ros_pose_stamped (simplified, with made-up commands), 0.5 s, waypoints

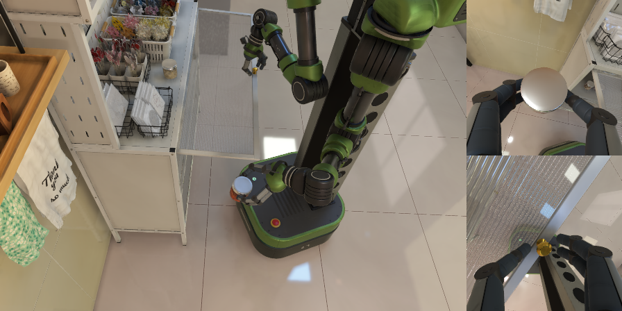R 115 -359 799, -21 -8 -97, -92 -32 22, 40, tips 0 -30 146, 12 27 146, -12 27 147. L 428 255 906, 79 -26 -55, -25 -96 10, 47, tips 0 32 145, 12 -32 146, -12 -34 146. Camera 695 745 1798, -26 -55 -80, -93 35 6
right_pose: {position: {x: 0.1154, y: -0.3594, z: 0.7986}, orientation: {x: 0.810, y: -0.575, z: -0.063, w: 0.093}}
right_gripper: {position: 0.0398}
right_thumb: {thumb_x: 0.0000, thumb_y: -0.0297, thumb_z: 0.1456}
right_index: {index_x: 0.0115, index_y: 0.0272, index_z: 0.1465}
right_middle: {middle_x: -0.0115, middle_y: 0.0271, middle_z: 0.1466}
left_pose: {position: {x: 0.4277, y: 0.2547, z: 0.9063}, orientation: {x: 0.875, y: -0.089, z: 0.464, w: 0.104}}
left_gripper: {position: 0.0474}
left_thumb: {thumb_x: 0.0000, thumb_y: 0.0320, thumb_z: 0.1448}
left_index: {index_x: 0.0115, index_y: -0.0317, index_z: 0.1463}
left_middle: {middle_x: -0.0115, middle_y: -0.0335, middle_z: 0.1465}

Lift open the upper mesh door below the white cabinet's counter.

right_pose: {position: {x: 0.1248, y: -0.3757, z: 0.8146}, orientation: {x: 0.802, y: -0.586, z: -0.041, w: 0.107}}
right_gripper: {position: 0.0578}
right_thumb: {thumb_x: 0.0000, thumb_y: -0.0406, thumb_z: 0.1455}
right_index: {index_x: 0.0115, index_y: 0.0393, index_z: 0.1465}
right_middle: {middle_x: -0.0115, middle_y: 0.0393, middle_z: 0.1467}
left_pose: {position: {x: 0.4276, y: 0.2548, z: 0.9066}, orientation: {x: 0.875, y: -0.089, z: 0.464, w: 0.104}}
left_gripper: {position: 0.0326}
left_thumb: {thumb_x: 0.0000, thumb_y: 0.0157, thumb_z: 0.1408}
left_index: {index_x: 0.0115, index_y: -0.0170, index_z: 0.1426}
left_middle: {middle_x: -0.0115, middle_y: -0.0178, middle_z: 0.1434}
